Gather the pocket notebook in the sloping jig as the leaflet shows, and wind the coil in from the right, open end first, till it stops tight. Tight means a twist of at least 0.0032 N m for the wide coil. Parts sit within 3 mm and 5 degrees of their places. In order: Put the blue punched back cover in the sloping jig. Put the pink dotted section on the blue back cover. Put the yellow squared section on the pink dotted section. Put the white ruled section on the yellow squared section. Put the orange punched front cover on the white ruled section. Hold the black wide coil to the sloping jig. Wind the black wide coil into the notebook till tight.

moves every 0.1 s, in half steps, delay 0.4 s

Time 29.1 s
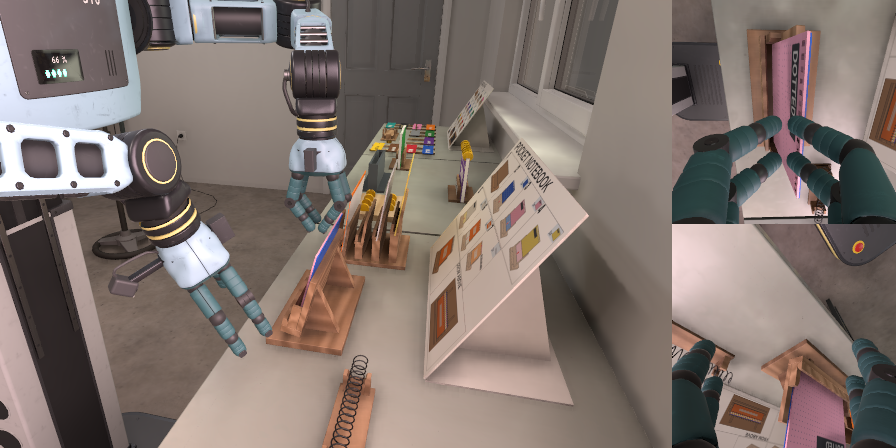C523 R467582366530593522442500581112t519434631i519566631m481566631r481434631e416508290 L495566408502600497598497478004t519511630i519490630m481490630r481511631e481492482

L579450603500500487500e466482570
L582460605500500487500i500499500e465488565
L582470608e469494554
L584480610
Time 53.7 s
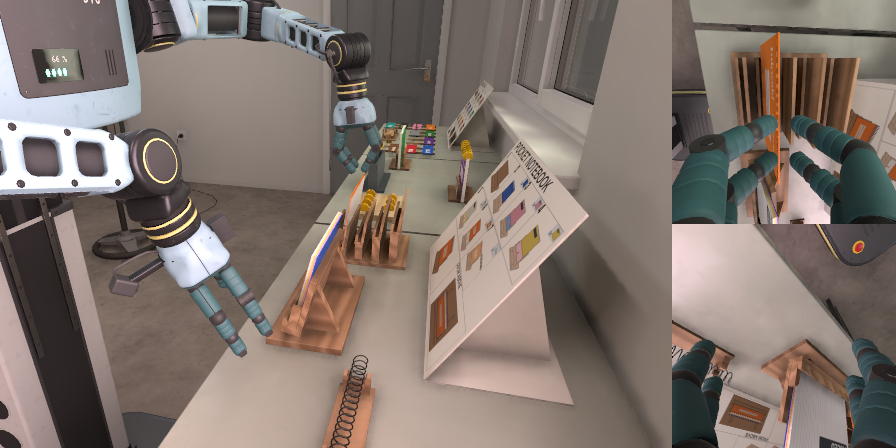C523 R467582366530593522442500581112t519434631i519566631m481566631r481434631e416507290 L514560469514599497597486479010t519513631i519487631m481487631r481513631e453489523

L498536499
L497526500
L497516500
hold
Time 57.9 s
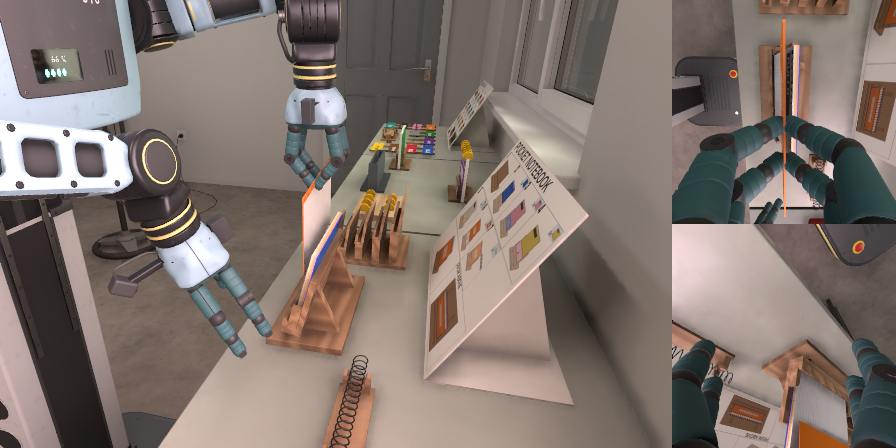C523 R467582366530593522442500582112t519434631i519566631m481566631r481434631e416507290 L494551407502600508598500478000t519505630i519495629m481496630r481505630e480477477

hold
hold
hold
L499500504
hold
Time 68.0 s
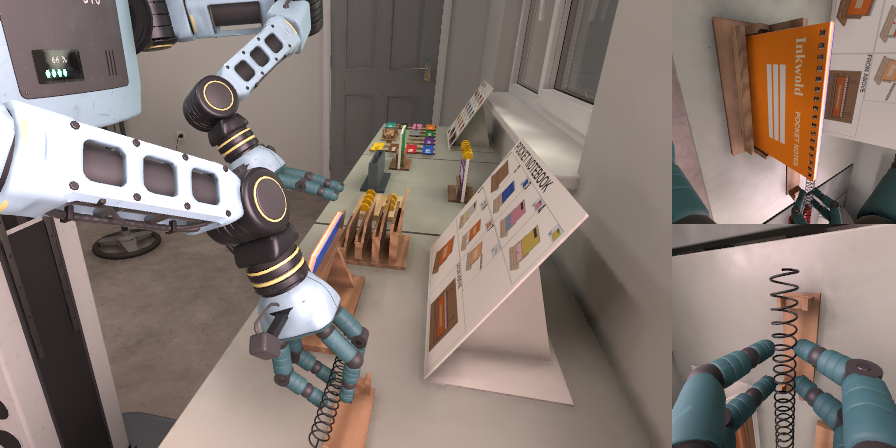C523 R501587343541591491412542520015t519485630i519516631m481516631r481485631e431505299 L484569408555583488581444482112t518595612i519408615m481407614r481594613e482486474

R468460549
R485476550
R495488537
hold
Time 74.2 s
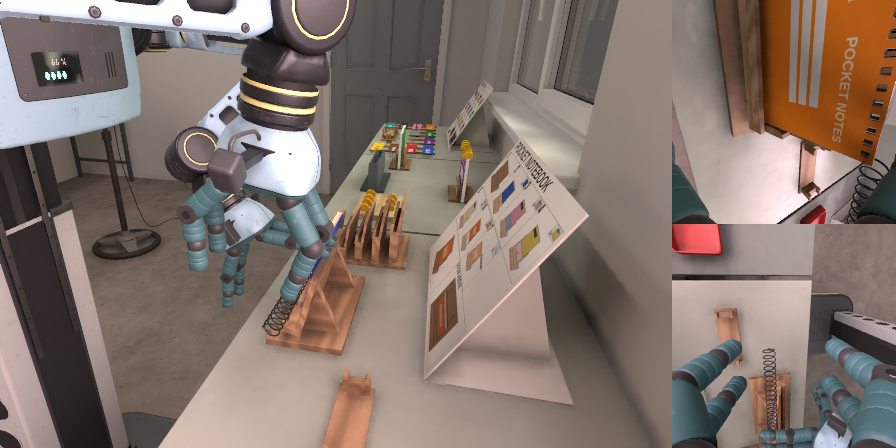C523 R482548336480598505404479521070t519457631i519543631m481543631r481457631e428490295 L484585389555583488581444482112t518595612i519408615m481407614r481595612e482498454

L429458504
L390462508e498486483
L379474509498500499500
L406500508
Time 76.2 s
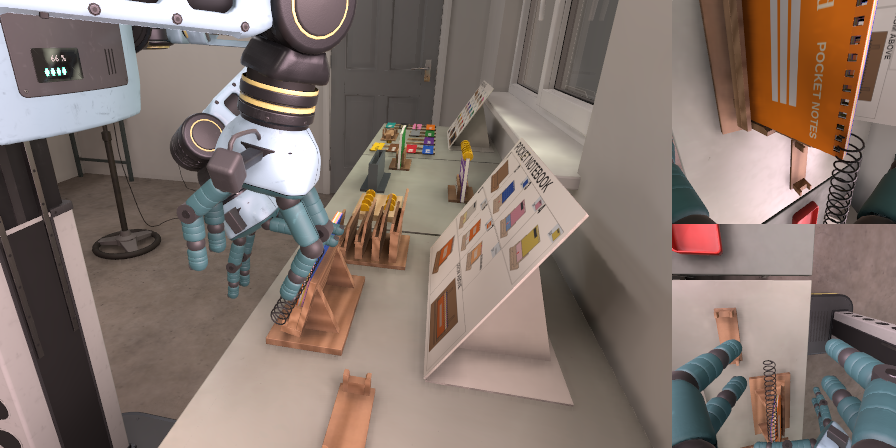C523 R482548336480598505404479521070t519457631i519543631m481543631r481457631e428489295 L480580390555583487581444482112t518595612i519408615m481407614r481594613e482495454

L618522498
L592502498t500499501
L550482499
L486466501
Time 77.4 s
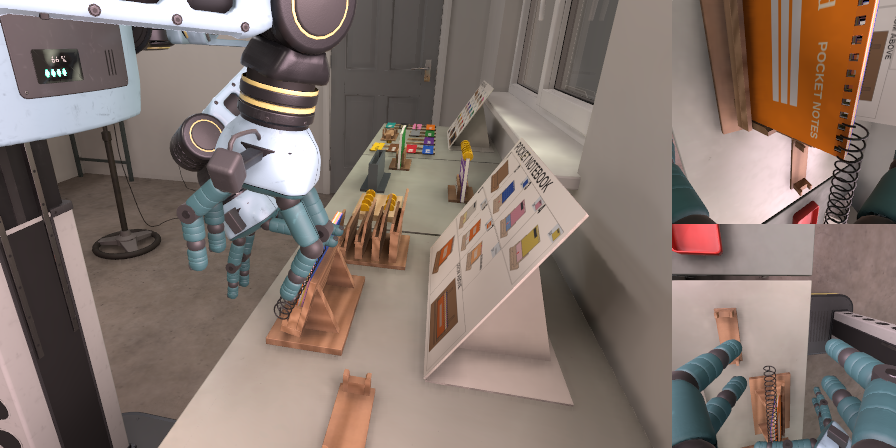C523 R482548336480598505404479521070t519457631i519543631m481543631r481457631e428489295 L482580390555583487581444482112t518594613i519408615m481407614r481594613e482494455

L616522497e504496521
L592502498
L551482501
L487466503
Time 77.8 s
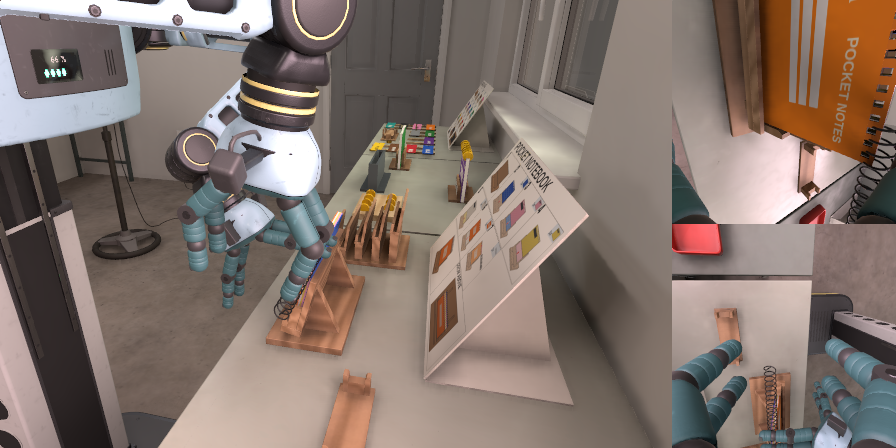C523 R482548336480598505404479521070t519457631i519543631m481543631r481457631e428489295 L484585390555582488581443482112t518595612i519408615m481407614r481595612e481497453

L431458506
L391462507e500486482
L378474507e496498471
L404500507e494510467
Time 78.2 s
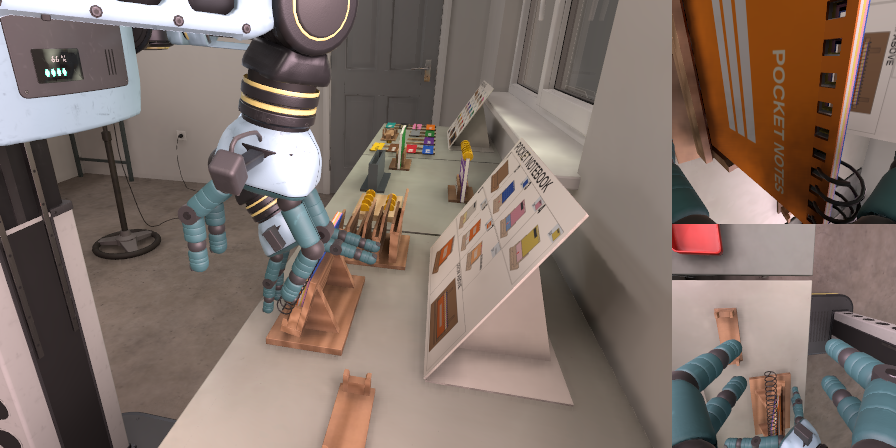C523 R483548336479598505405479521070t519457631i519543631m481543631r481457631e428489295 L498585389555583488581444482112t518594613i519408615m481407614r481594613e482496456

L447524505
L513538503
L570538500
L608530498
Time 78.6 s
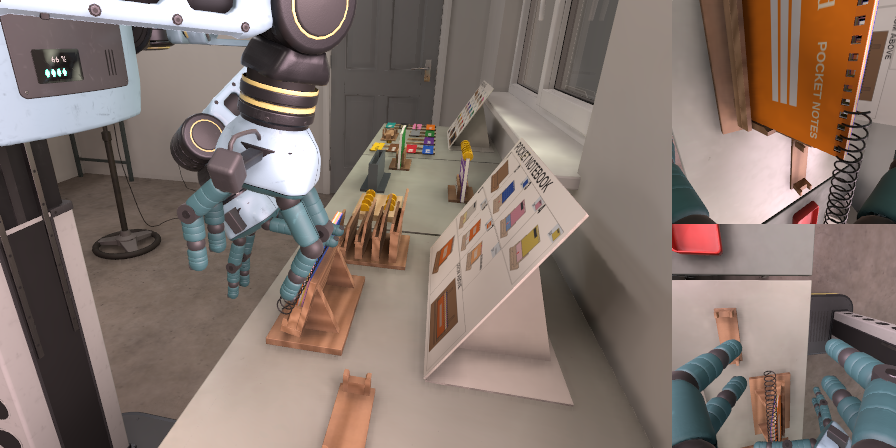C523 R482548336480598505404479521070t519457631i519543631m481543631r481457631e428489295 L480580390555583487581444482112t518594613i519408615m481407614r481594613e482494453

L616522497e504500521
L591504497e503488515
L550482499
L487466503
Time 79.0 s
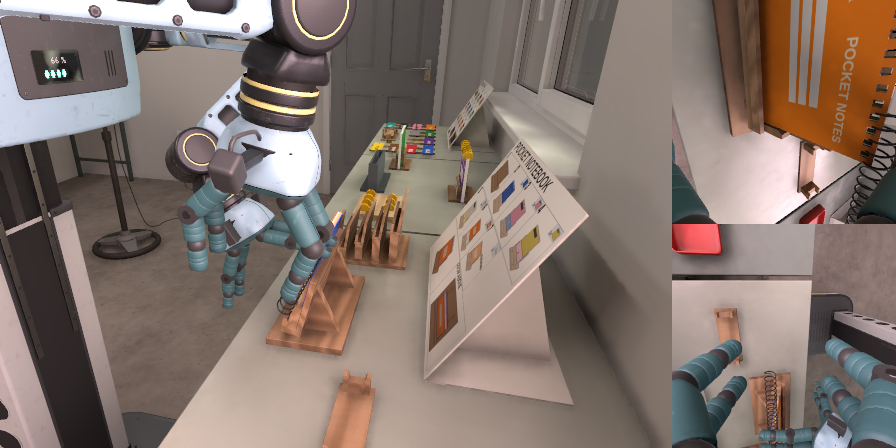C523 R482548336480598505404479521070t519457631i519543631m481543631r481457631e428489295 L484585389555582488581443482112t518595612i519408615m481407614r481595613e481496452

L431458506
L390462508
L380472508e496498471
L408484505
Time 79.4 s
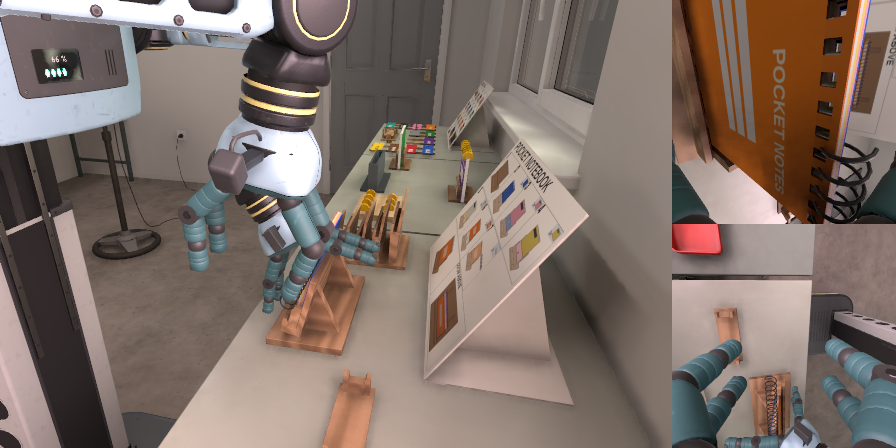C523 R483548336479598505405479521070t519457631i519543631m481543631r481457631e428489295 L498585389555583488581444482112t518594613i519408615m481407614r481594613e482495455

L449492505
hold
hold
hold
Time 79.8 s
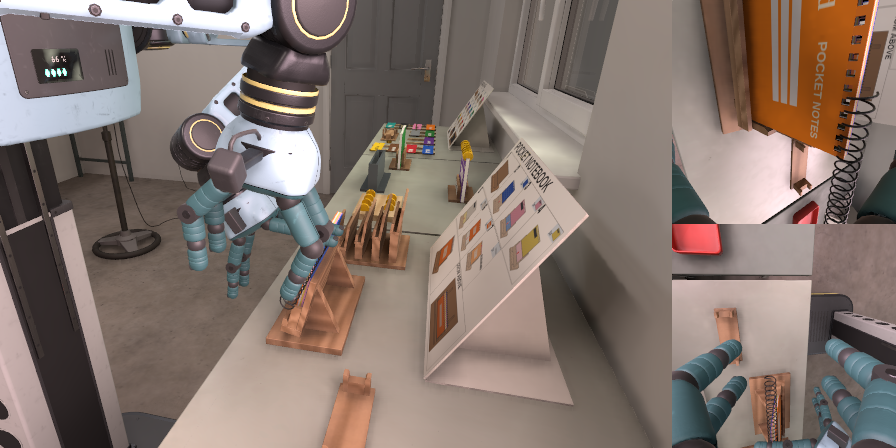C523 R482548336480598505404479521070t519457631i519543631m481543631r481457631e428489295 L482580390555583487581444482112t518594613i519408615m481407614r481594613e482493454

hold
L497516523
L506532541
L540542540
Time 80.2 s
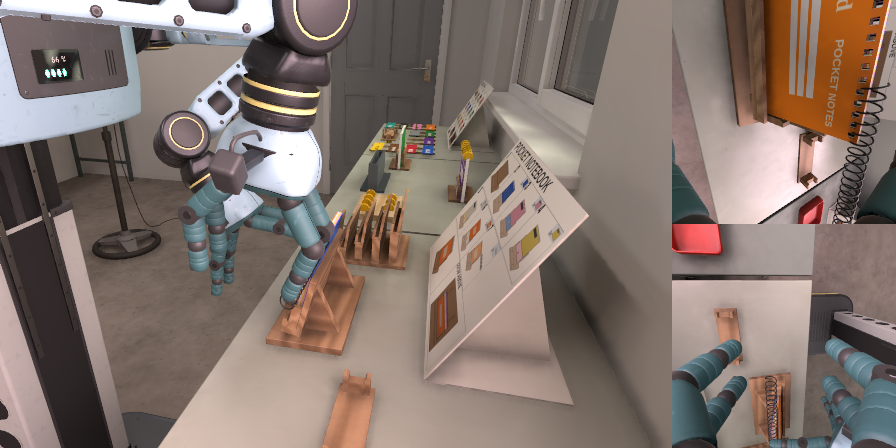C523 R483548336479598505405479521070t519457631i519543631m481543631r481457631e428489295 L478579390555583488581444482112t518594613i519408615m481407614r481594613e481493452

L579540523e505506535
L610532507e504496529
L618522501e501496521
L592504498e503488518
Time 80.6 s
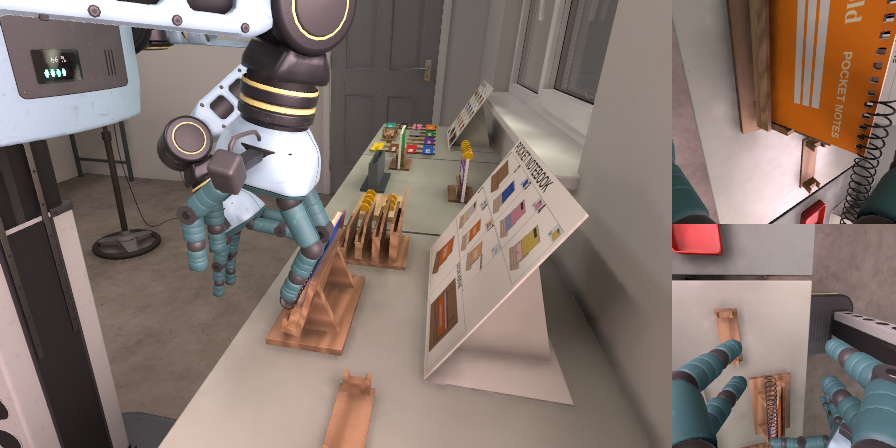C523 R482548336480598505404479521070t519457631i519543631m481543631r481457631e428489295 L478582393555583488581444482112t518594613i519408615m481407614r481594613e482494454

L551482501
L487468503
L429456504
L390462505e498486483
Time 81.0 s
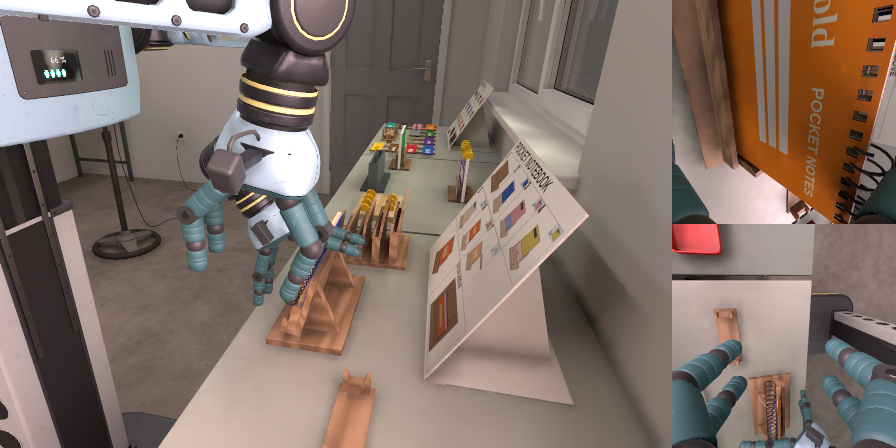C523 R482548336480598505404479521070t519457631i519543631m481543631r481457631e428489295 L495586395555582488581443482112t518595612i519408615m481407614r481594613e482494458

L378474507
L404500507
L447524505
L513538503
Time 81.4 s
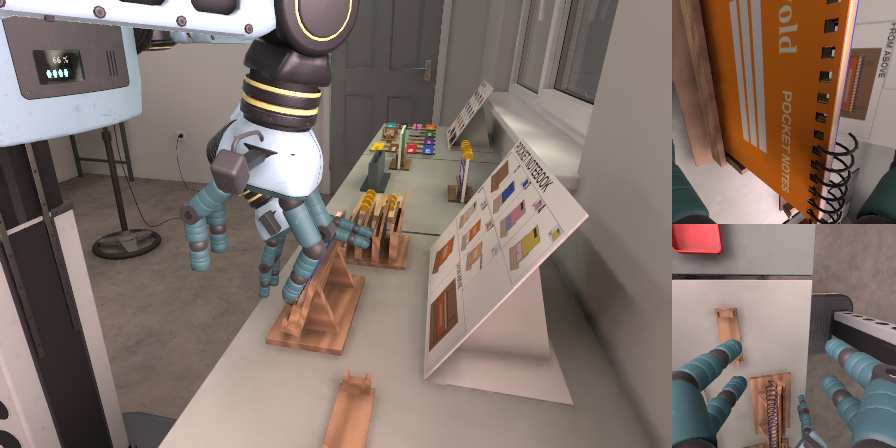C523 R483548336479598505405479521070t519457631i519543631m481543631r481457631e428489295 L493582395555583488581444482112t518594613i519408615m481407614r481594613e483491460

L568538499
L608532498e502500517
L616522497
L592504498
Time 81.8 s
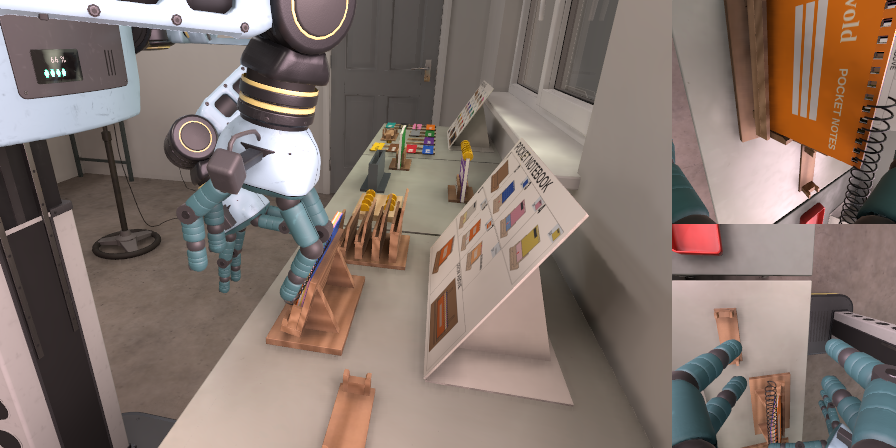C523 R482548336480598505404479521070t519457631i519543631m481543631r481457631e428489295 L479582396555583488581444482112t518594613i519408615m481407614r481594613e482493456

L550482499
L487466503
L431458506
L391462507e499486486
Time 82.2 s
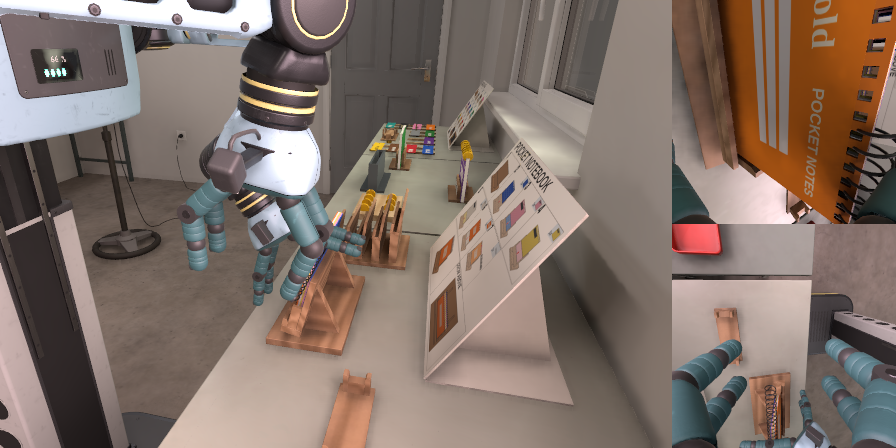C523 R482548336480598505404479521070t519457631i519543631m481543631r481457631e428489295 L495586395555582488581443482112t518595612i519408615m481407614r481594613e482494458

L378474507e497494469
L404500507e497508466
L447524505e499522476
L513538503e501522496
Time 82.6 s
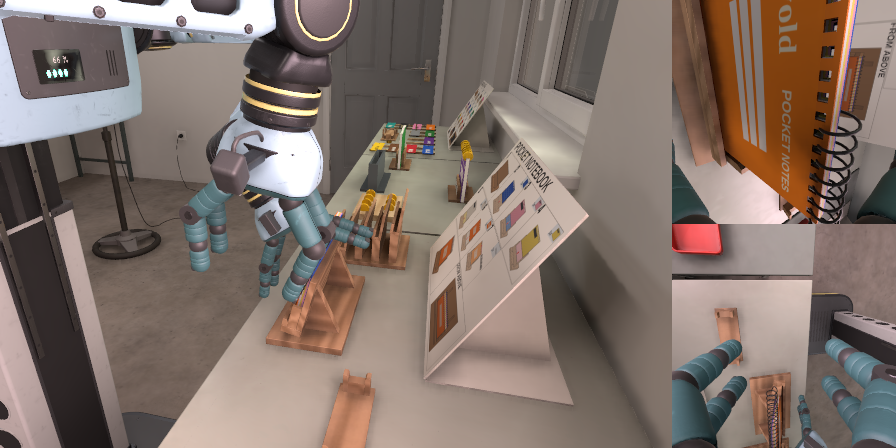C523 R483548336479598505405479521070t519457631i519543631m481543631r481457631e428489295 L493582395555583488581444482112t518594613i519408615m481407614r481594613e483491460

L570538500e503514513
L608532498e504504524
L616522497e504500524
L592504498
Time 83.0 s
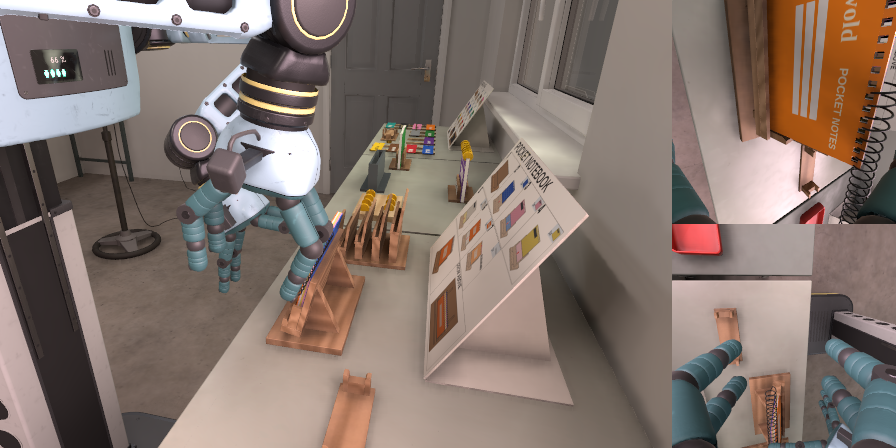C523 R482548336480598505404479521070t519457631i519543631m481543631r481457631e428489295 L479582395555583488581444482112t518594613i519408615m481407614r481594613e482492455

L550484499
L487466503
L432456504
L391462507e499484486
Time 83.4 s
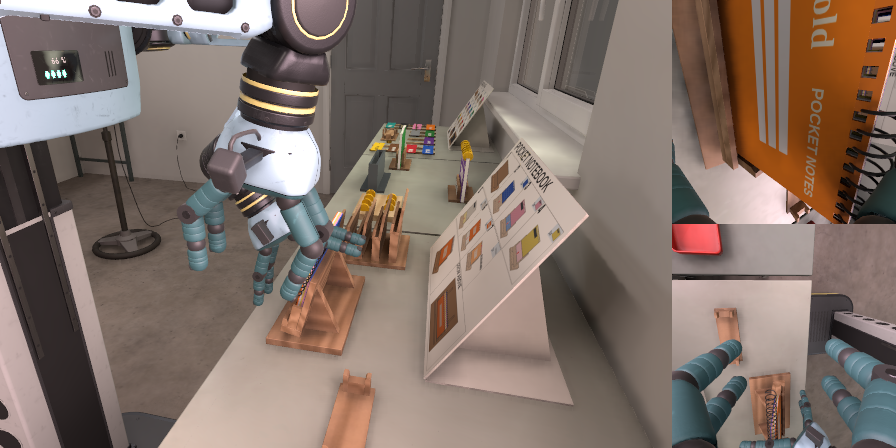C523 R482548336480598505404479521070t519457631i519543631m481543631r481457631e428489295 L495586395555583488581443482112t518595612i519408615m481407614r481594613e482493458

L377476508e497494469
L403500508e497508466
L447524505e497524475
L513538503e501524496
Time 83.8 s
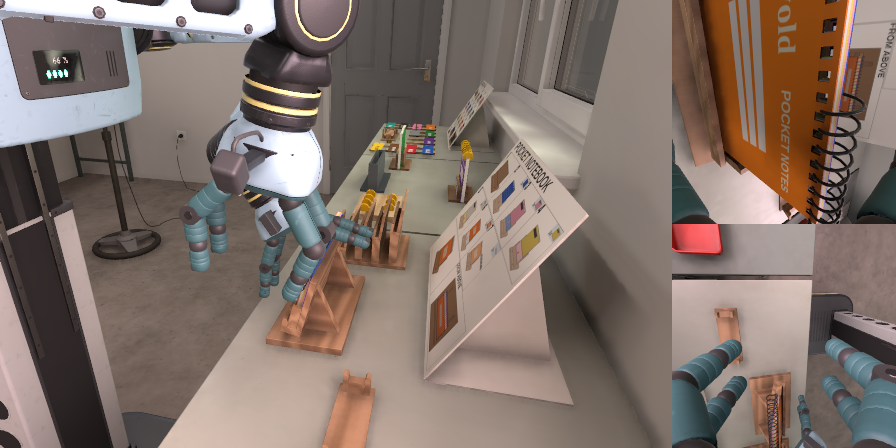C523 R483548336479598505405479521070t519457631i519543631m481543631r481457631e428489295 L493582395555583488581444482112t518594613i519408615m481407614r481594613e482491460

L568538499e503516513
L608530498e504504524
L616522497e504502524
L592504498e502494520
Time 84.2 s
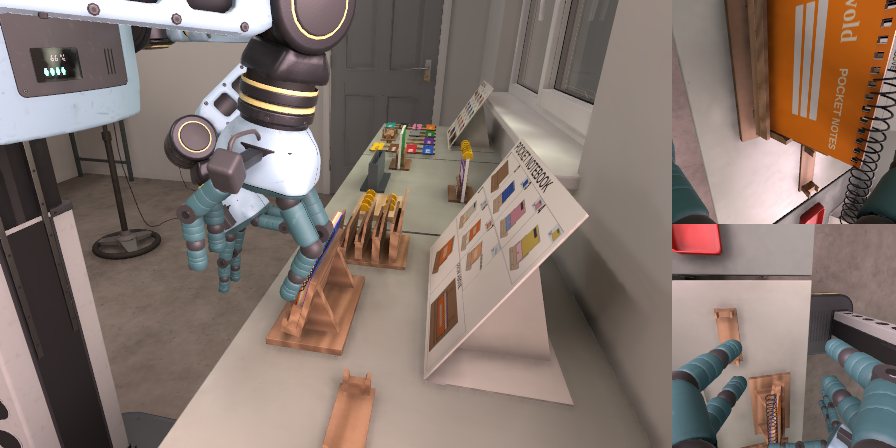C523 R482548336480598505404479521070t519457631i519543631m481543631r481457631e428489295 L479582395555583488581444482112t518594613i519408615m481407614r481594613e482491455

L550482499e502482517
L487466503e499476504
L432456504
L391464507
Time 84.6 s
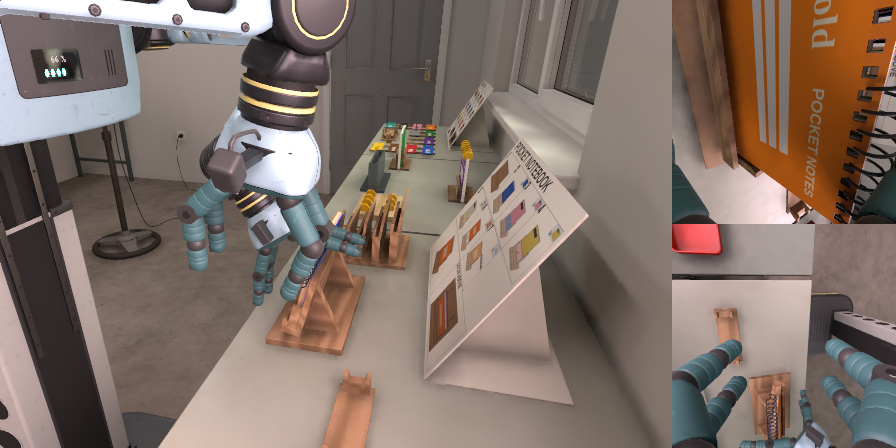C523 R482548336480598505404479521070t519457631i519543631m481543631r481457631e428489295 L495586395555582488581443482112t518595612i519408615m481407614r481594613e482493457

L380474508
L404500507
L447524505e497520472
L513538503
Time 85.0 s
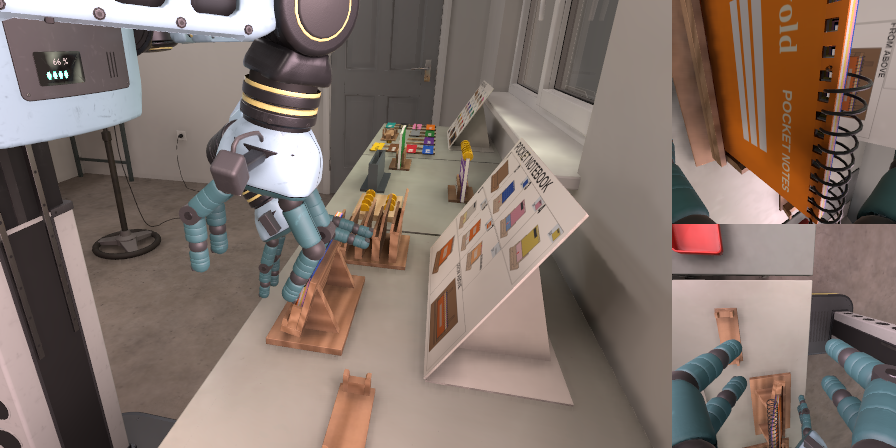C523 R483548336479598505405479521070t519457631i519543631m481543631r481457631e428490295 L493582395555583488581444482112t518594613i519408615m481407614r481594613e482490459

L568538499
L606532496
L616522497e504500527
L592504498e502492517
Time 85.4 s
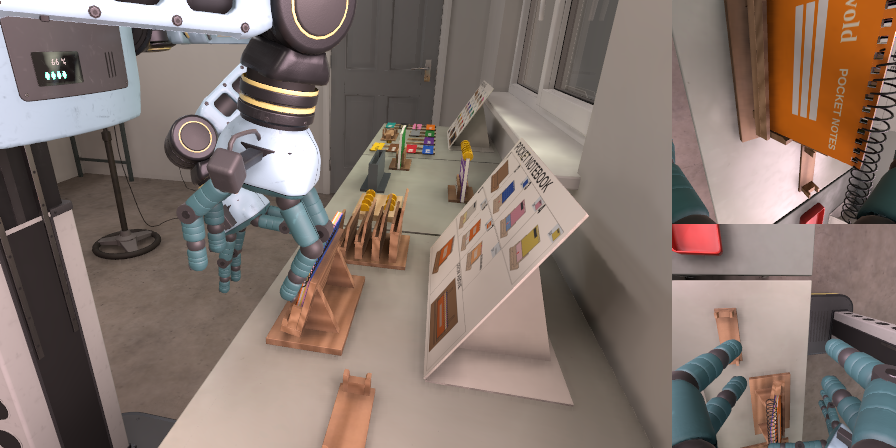C523 R482548336480598505404479521070t519457631i519543631m481543631r481457631e428490295 L479582395555583488581444482112t518594613i519408615m481407614r481594613e482491455

L551482501e502480517
L487466503e499476504
L431456506e498476496
L390462508e497486485
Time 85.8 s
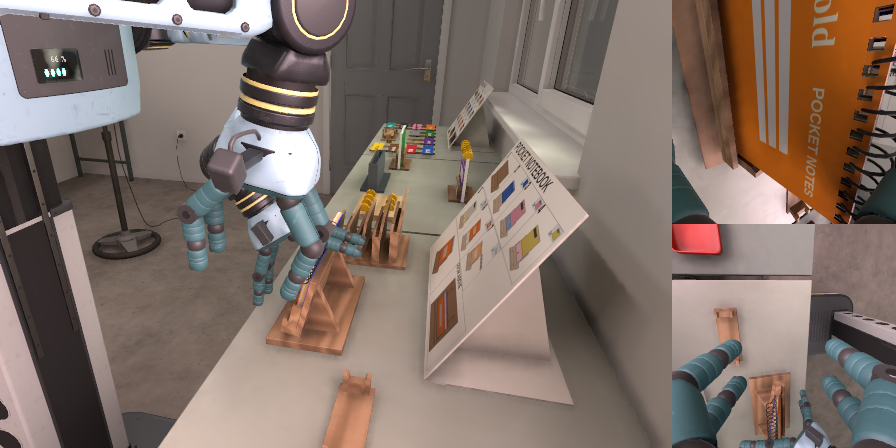C523 R482548336480598505404479521070t519457631i519543631m481543631r481457631e428489295 L495586394555583488581444482112t518595612i519408615m481407614r481594613e482493457

L380472508e498498477
L408484505e498504477
L448492504
hold
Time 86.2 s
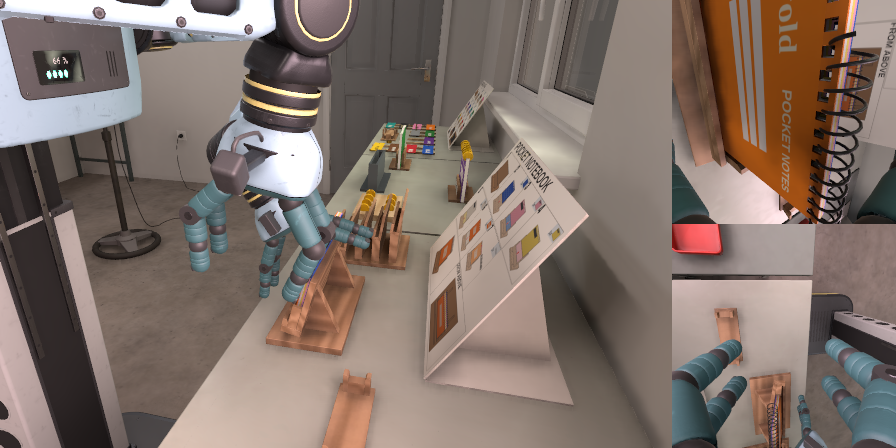C523 R483548336479598505405479521070t519457631i519543631m481543631r481457631e428489295 L493582395555583488581444482112t518594613i519408615m481407614r481594613e482489458

hold
L497500503
hold
hold
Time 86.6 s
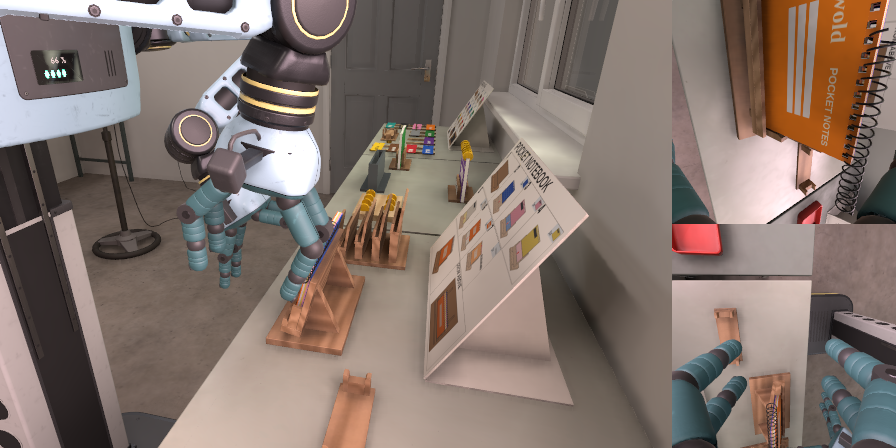C523 R482548336480598505404479521070t519457631i519543631m481543631r481457631e428489295 L479579395555583488581444482112t518594613i519408615m481407614r481594613e482489455

L495516503
L497530503
L530540501
L574540498e503512513
L608532495e504504521
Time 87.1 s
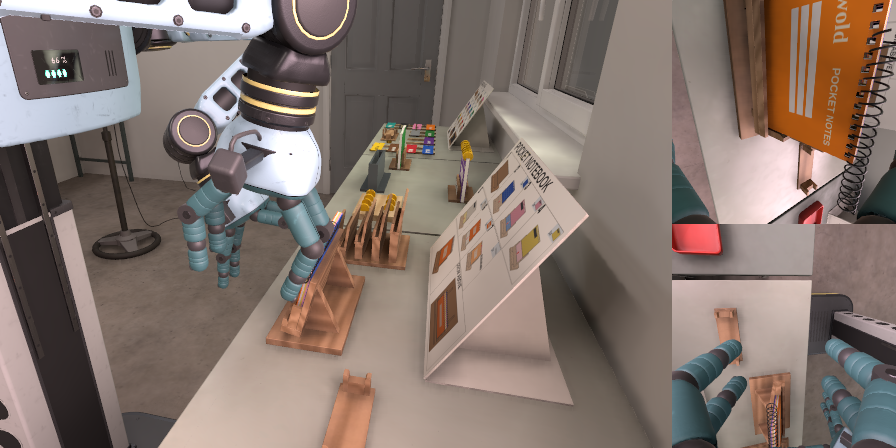C523 R482548336480598505404479521070t519457631i519543631m481543631r481457631e428489295 L479579395555583488581444482112t518594613i519408615m481407614r481594613e482489455

L619524496e504498524
L592504498e502490517
L550482499e502482517
L486466501e499476504
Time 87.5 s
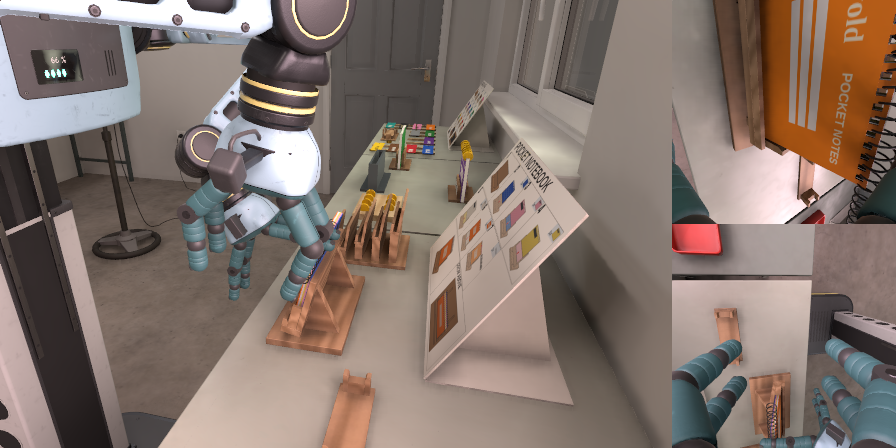C523 R482548336480598505404479521070t519457631i519543631m481543631r481457631e428489295 L485585395555583488581444482112t518595612i519408615m481407614r481595612e482492455

L429458504
L390462508
L379474509
L406500508
